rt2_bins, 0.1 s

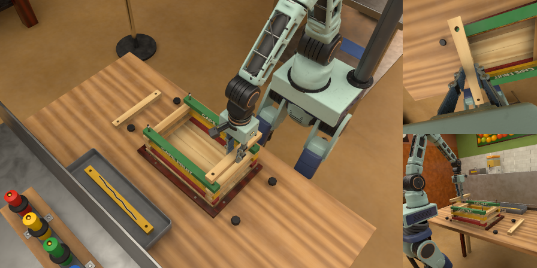R 430 1 199, 0 0 -100, -2 -100 0, 27. Base. Camera 940 347 1154, -42 -40 -81, -68 73 -1

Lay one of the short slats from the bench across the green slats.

0 128 128 126 128 128 128 255 128 128 128
